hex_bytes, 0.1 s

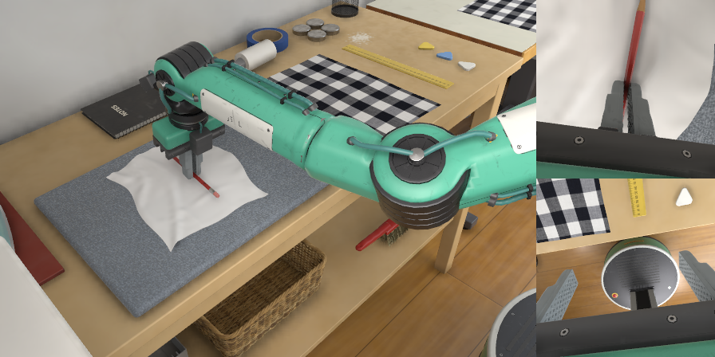R 368 312 1002, 0 100 0, 73 0 69, 110. L -156 550 696, -11 98 14, 77 0 63, 6. Camera 590, -2 64 77, 100 4 0

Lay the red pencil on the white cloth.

8008008008008008000007EE7FC81B800800800FF9
